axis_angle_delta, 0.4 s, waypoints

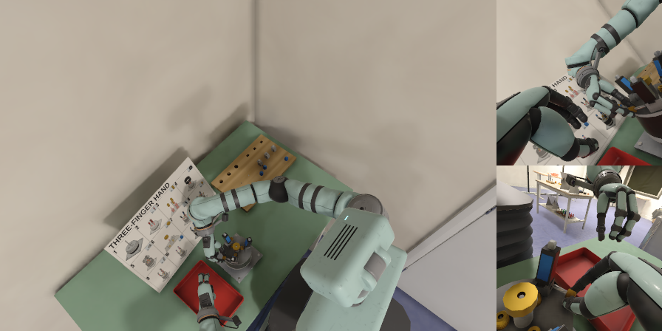R 410 21 906, -50 -15 -85, -29 96 1, 1, tips 14 29 105, 14 48 106, 6 38 54. L 391 124 957, 34 -47 -82, -71 44 -55, 24, tips 13 -21 104, 18 -58 105, 4 -58 105. Base. Camera 130 259 2086, 30 -44 -85, -84 -54 -1

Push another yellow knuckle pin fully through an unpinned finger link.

right position: 0.0 0.1 -0.1; rotation: -0.83 -0.34 0.44 10.3; gripper: 0.0; thumb: -0.1 0.8 -0.2; index: 0.2 -0.9 -0.3; middle: 0.0 0.0 0.0
left gripper: 2.4; thumb: 0.0 0.0 0.0; index: 0.0 0.0 0.1; middle: 0.0 0.0 0.0
base: 0.0 0.0 0.0
